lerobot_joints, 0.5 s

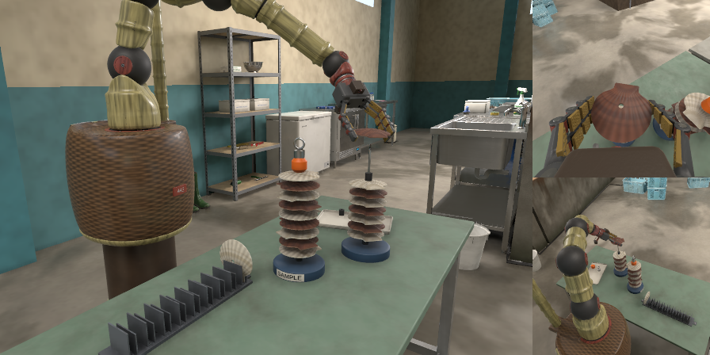R joints -29 14 67 46 -58 52 107, 740 187 350, 54 -46 -71, -65 -76 0, 103. Torso joints 371. Base. Camera 986 -879 490, -46 85 -24, 88 47 -2
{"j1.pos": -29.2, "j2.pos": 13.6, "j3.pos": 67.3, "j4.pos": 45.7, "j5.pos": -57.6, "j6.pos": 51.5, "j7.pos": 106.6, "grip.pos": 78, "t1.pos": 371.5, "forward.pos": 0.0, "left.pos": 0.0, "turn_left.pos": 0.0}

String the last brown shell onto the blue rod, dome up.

{"j1.pos": -29.2, "j2.pos": 16.8, "j3.pos": 68.9, "j4.pos": 44.1, "j5.pos": -60.0, "j6.pos": 49.9, "j7.pos": 110.1, "grip.pos": 71, "t1.pos": 371.4, "forward.pos": 0.0, "left.pos": 0.0, "turn_left.pos": 0.0}
